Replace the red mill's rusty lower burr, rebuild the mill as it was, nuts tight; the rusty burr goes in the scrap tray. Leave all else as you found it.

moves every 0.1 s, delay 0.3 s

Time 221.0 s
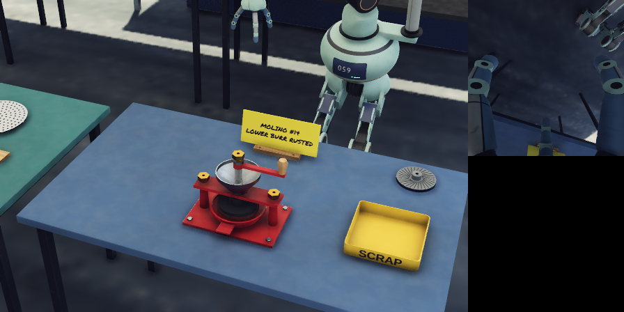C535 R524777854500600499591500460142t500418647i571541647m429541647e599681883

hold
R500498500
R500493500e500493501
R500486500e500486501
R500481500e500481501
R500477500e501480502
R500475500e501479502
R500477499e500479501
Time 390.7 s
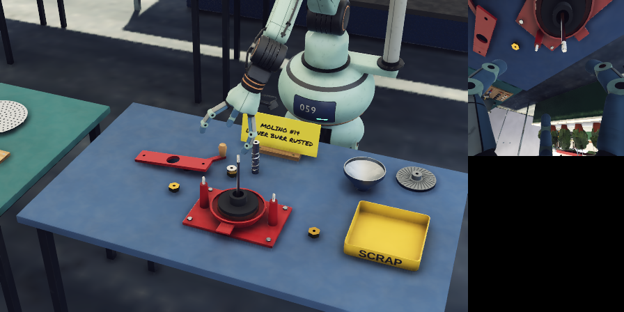C535 R502750628457590492487485402123t500430647i560535647m440534646e557660708

R499545501
R499549501
R500549501
R500548500
R500545500
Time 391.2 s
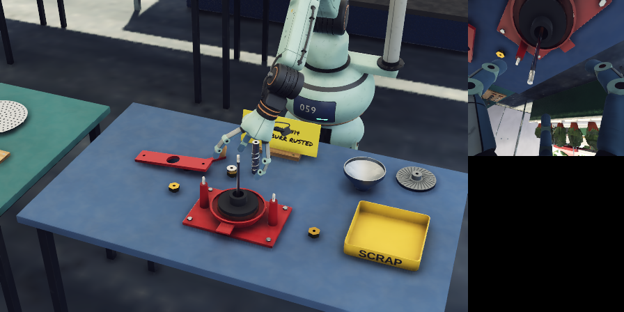C535 R509767621454588491489484402123t500430647i560535647m440534646e559669699

R500538500
R500527501
R500516501
R500507501
R500502500
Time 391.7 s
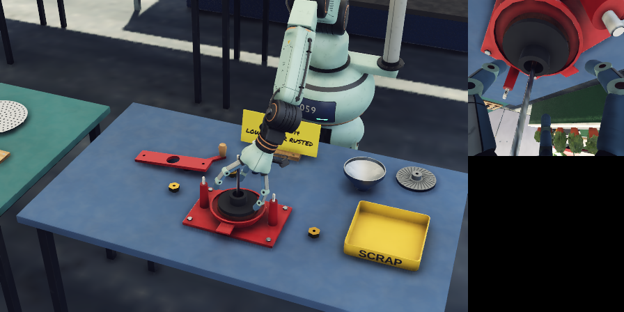C535 R509792621454588491489485402123t500430647i560535647m440534646e556682691

R500500500
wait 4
R499500499
hold
hold
hold
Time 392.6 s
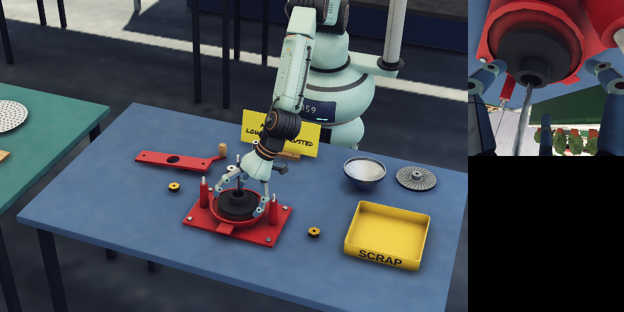C535 R509796621454588491489484402123t500430647i560535647m440534646e556684690

R500500500501500500500t500510500i490494500m511494500
R500500500502500499500
R500500500502501499500t500509500i490494500m511494500
R500500499503501500500t500506500i490494500m511494500
R500501499503500500500t500505500i489494500m511494500
R500502500503500500500t500505500i490494500m511494500
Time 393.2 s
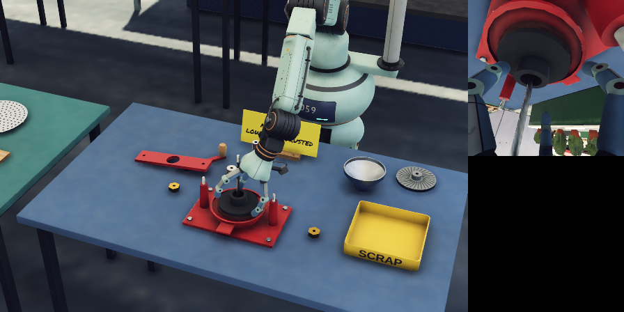C535 R508796621455589492489486402108t500438647i553531647m447530646e556685689

R500502500502501499500t500507500i490494500m511494500
R500502499502501499500t500509500i490494500m510494500
R499502499503501500500t500497500i490494500m510494500
R500503499503500500500i489494500m510494500
R500503499503500500500i489494500m510494500
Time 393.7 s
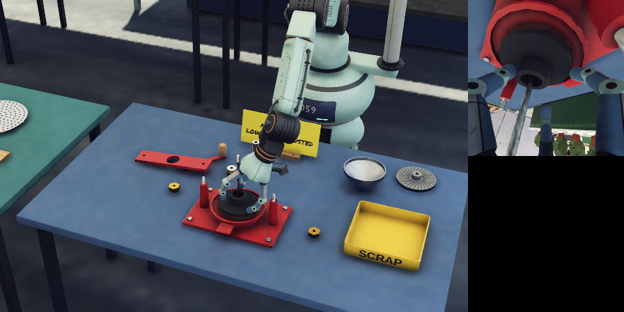C535 R509797621455590497488491401081t500445647i540523647m462522646e556687688

R499503499502501500500i489494500m510494500
R499503500502501499500i489494500m510494500
R500504500503501499500i489494500m510494500
R500504499504501500500t500503500i497498499m503498500
R500505499504501500500t500514499i490494495m509495495
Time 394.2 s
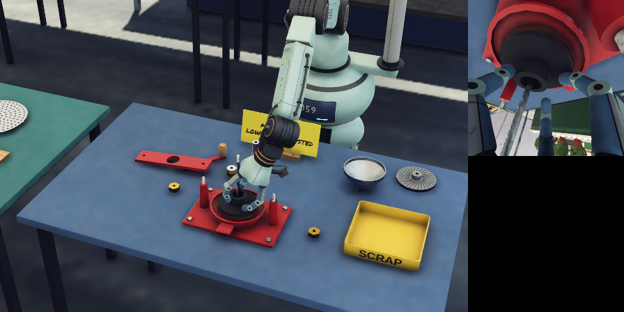C535 R508798620456590502486496401060t500442647i525514647m476514647e556691686

R500504500503500499500t500506500i496497500m504498500
R500501500502500500500t500499500i498499501
Rt500498500i500500502m496502502
R500501499t500514499i490494494m510494494
Rt500529495i476486482m524486482
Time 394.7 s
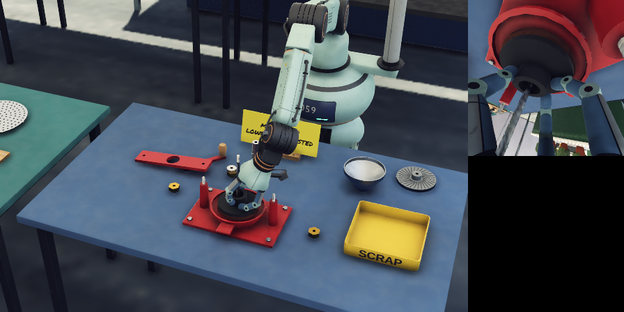C535 R508800621457590509485502401039t500448646i512507644m487507644e555696685

Rt500539490i468482471m533481471
R500496499i475482476m529481474
R500491499t500538489i479481480
R500478499500500500500i480480480m528481475
R500466500i480479479m528481474
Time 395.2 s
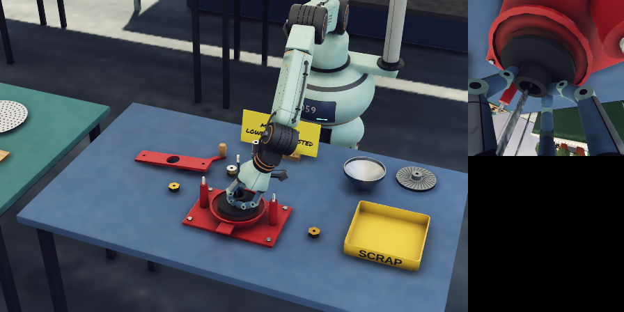C535 R508800621457590509485503401030t500450646i503507641m492507643e555697684

R500455500
R501451500
R501446500
R501447500i479477478
R501449500
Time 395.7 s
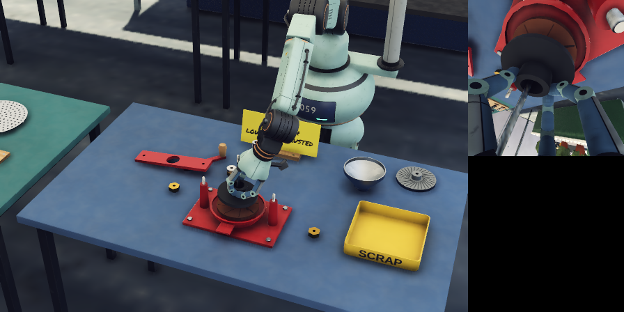C535 R508789620457590509485503401029t500451646i504507642m494508644e556689687

R501454500
R501464500i480476478
R500475500
R500487501
hold
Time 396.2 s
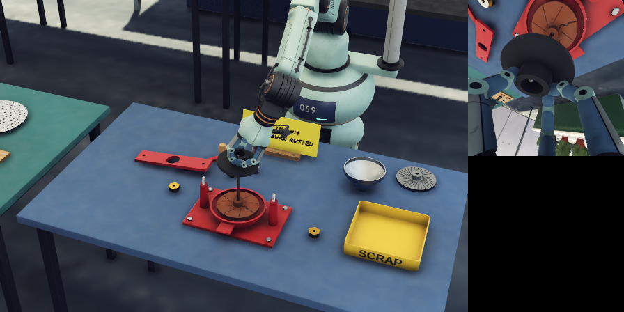C535 R508762620457590509485503401029t500451646i504507642m494508644e558677693

Rt500537489i481476479
R501498500
hold
hold
Ri482475480
R501498501
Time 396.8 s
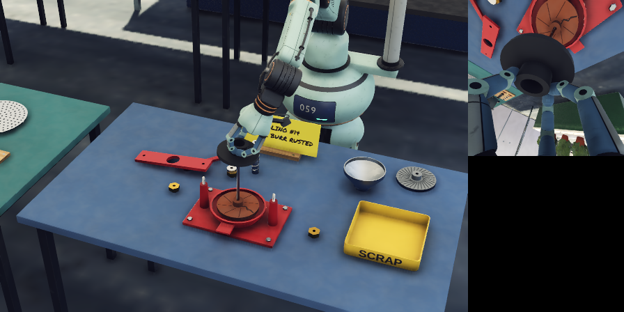C535 R508756620457590509485503401029t500451646i505507643m494507643e558675695

hold
hold
R501490501
R503483503
R511479511
R521482521501500499500i483474480
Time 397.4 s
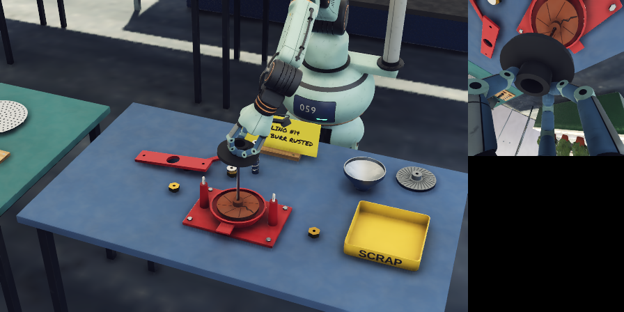C535 R508756620457590509485503401029t500450646i505507643m495507643e558675695

R529493529
R534506533500500498500
R535517534
R533523533500501498500
R530527531500501498500
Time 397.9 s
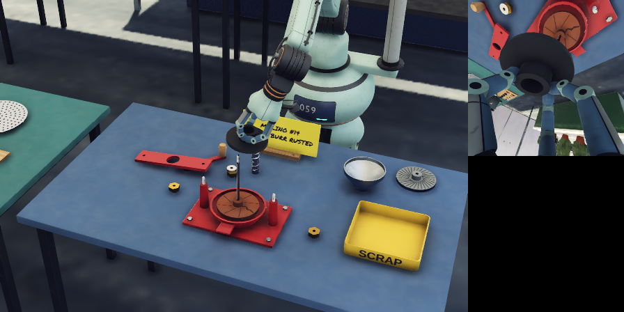C535 R516750628457590509485503401029t500450646i506507643m495507643e563664702

R529531529499500498500
R527534527499500498500
R524536524500500497500i483474480
R522540521500500497500
R519543519500500498500
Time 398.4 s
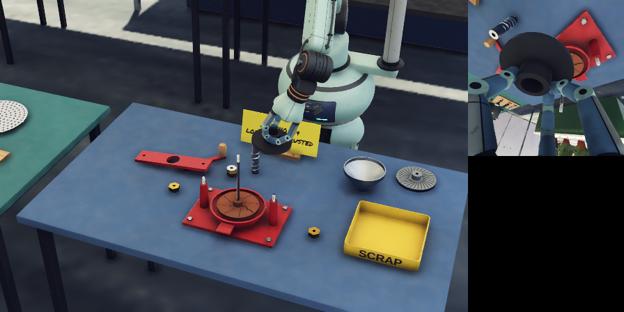C535 R533764646460591506485500401029t500450646i506507643m495507643e569655710

R516545516500500498500i483473480m524483477
R513546513500500498500
R508545508
R505543505500500499500i482474479m522481475
R503536503
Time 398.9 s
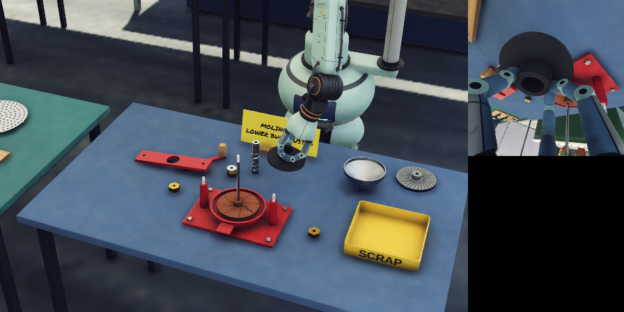C535 R544788656463593505485499401029t500450646i507506644m498508642e571660704

R501525501500500499500i481473478m520483479
R501514501
R501506501i480474478m520481477
R501502501
hold
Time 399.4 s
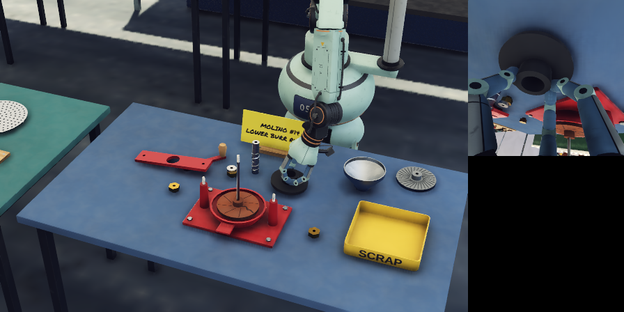C535 R547810659465593504485499401030t500450646i509506645m500508641e571673693

hold
hold
R499501500t500520497i488488491m511490491
R499500499t500501500i499500500m501500500
R500497499t500498500i502501500m498501500
R500494500t500497500i503503500m497502500
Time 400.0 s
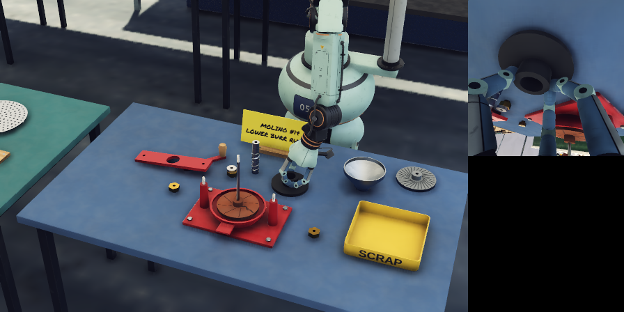C535 R547812659465594503485498401030t500449646i509505644m500507641e571674692

R500489500t500491500i513508500m484508502
R500484500t500478499i534521501m461519505
R500477500500500500500t500472500i544526502m450524506
R500471500t500481500m458519503
R500475500t500494500
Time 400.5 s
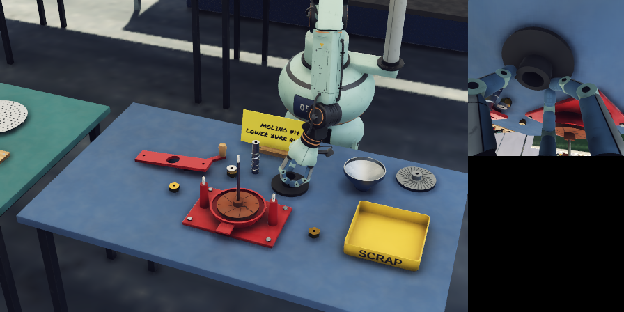C535 R547809659465594504485498401039t500444646i514507645m495509642e571672693

R500483500t500504500m489504498
R500491500t500507500
Rt500509500
Rt500510500
hold
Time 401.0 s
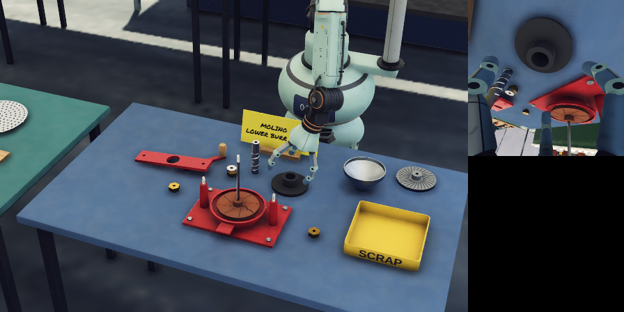C535 R547797659465594504485498401124t500420647i557533647m445533647e572664700

Rt500504500
hold
hold
R499500499m499500500
hold
hold
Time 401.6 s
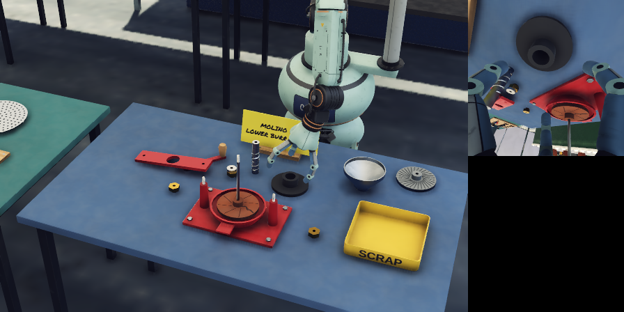C535 R547796659465594504485498401117t500433647i557533647m443533646e572663701

hold
R499491499t500512500i491495500m511494500
R497481497499500501500
R490469490498500502500t500511500i491495500m511494500
R483460484497499503500t500505500i491495500m511494500
R477457477496499503500t500503500i490494500m509495500
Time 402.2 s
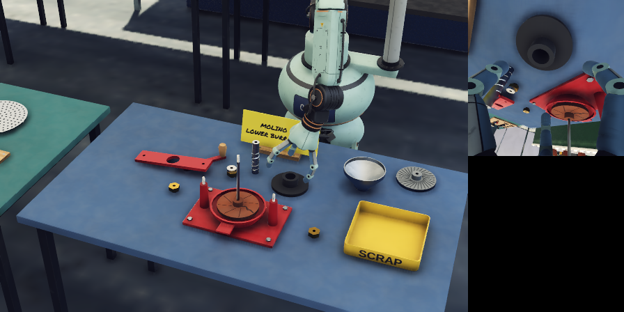C535 R546795659465594504485499401114t500435647i556532647m443532647e571663701

R473459474495499504500t500504500m504498500
R470463472495499504500t500506500i496498500m503498500
R469466471495499504500t500508500i498499500m502499500
R468468469495499505500t500505499i489493498m512493498
R466470468495498505500t500503500i499499500m501499500
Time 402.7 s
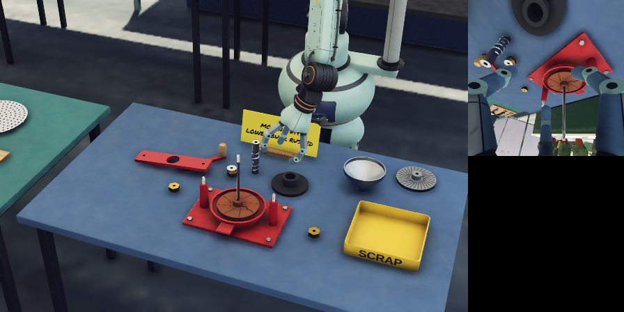C535 R536775649460592497486491401083t500447647i541524647m459524647e570655710

R465474466495498504500t500510498i488493497m511493498
R465479466496499504500t500501500i504503500m495503501
R471492473497499503500
R479507480497500502500i507504501
R489525489
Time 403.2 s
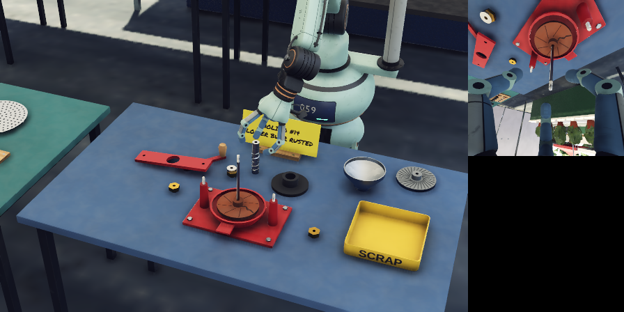C535 R518757632454588488490482402067t500455647i535520646m465520646e565656710

R497540496
R500548500
R500549501
R500550501
R500550501
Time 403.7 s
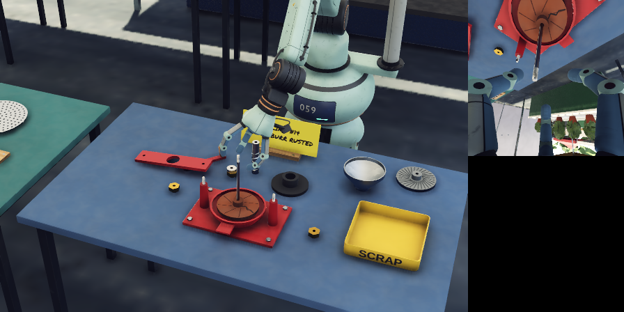C535 R509765622452586486490478403074t500455646i539522646m461522647e560665702

R501546500500499500500
R501539500
R500527500
R500516500
R500507501
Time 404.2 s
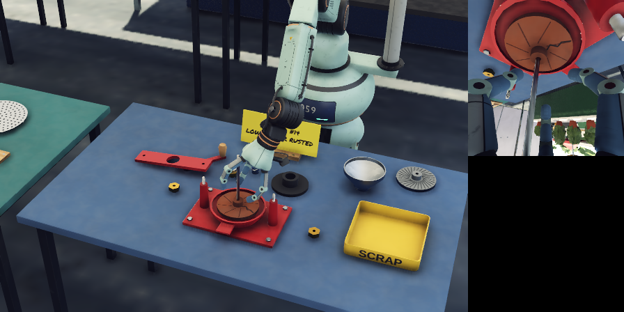C535 R509792622452586485491478403074t500455646i539522646m461522647e557679692

hold
R500500500
hold
Rt500505500i496498500m504498500
R500500499
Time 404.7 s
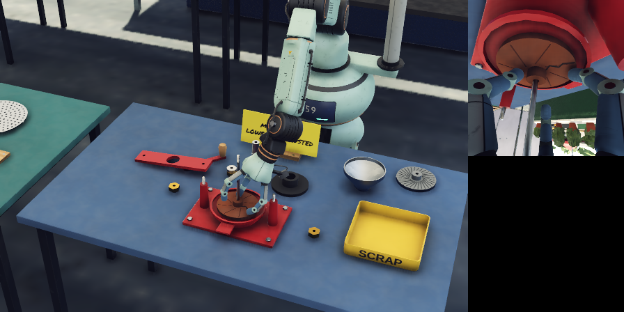C535 R509800623452586485491478403074t500455646i539522646m461522647e556684690

Rt500505500i496498500m504498500
R500501499501500500500t500505500i496498500m504497500
R500501499502501500500t500505500i496498500m505497500
R500501499502501500500t500499500i496498500
Rt500499500i496498500m505498500
R500501499502500499500i496497500m505497500
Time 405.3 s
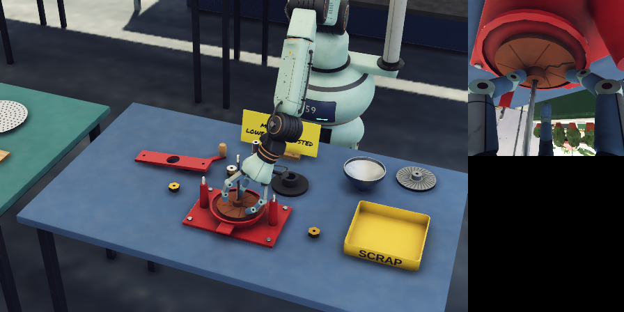C535 R509800622452586486491479403065t500460647i535520646m465520647e556684689

Ri496497500m505497500
R500501500502501500500i496498500m505497500
R500500500502501500500i496498500m505497500
R500501499502500500500i496498500m505497500
R499501499502500500500i496498500m505497500
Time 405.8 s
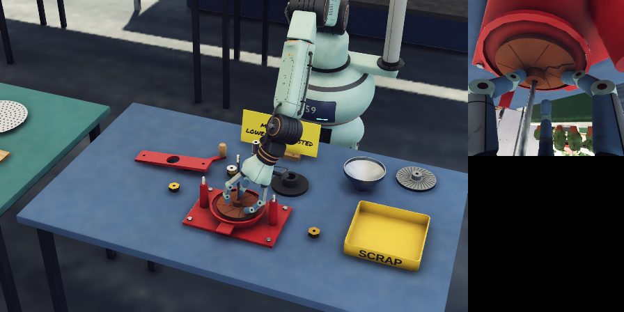C535 R509801622452587489490482402055t500459647i529517646m472516647e556686689

R499501499502501500500i496498500m505497500
R500500500503501499500i496498500m505497500
R500501500i496498500m505497500
R500501499502500500500i496497500m505497500
R500501500503501500500i496497500m505497500
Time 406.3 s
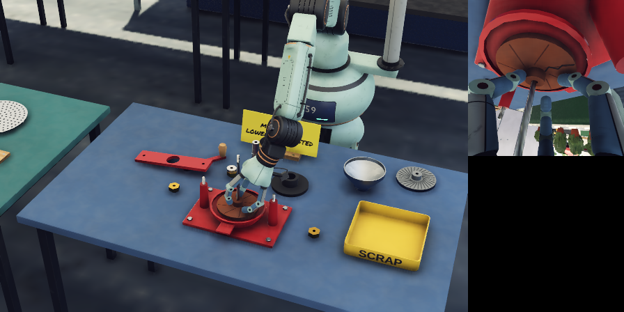C535 R509801622452588493489486402046t500459647i524514646m479512647e556688688

R500501500503501500500i496497500m505497500
R500501499502501500500i496498500m505497500
R500501499502501499500i496498500m505497500
R499501499503500499500i496498500m505497500
R499502500503500500500i496498500m505497500
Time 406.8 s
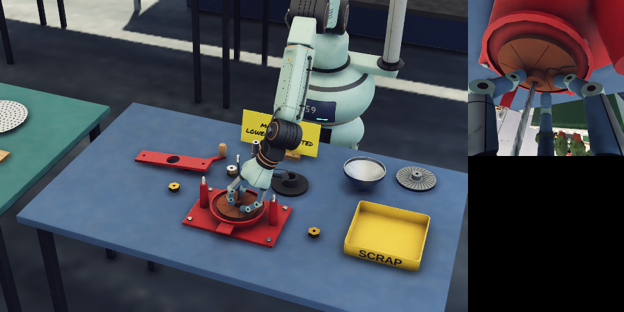C535 R509802622453588498487491401036t500459647i518510646m486508647e556690687

R500502500503501500500i496498500m505497499
R500503499504501499500i496497500m506497499
R500504499504501499500i496497500
R500504500504501500500i496497500
R500503500i497498501
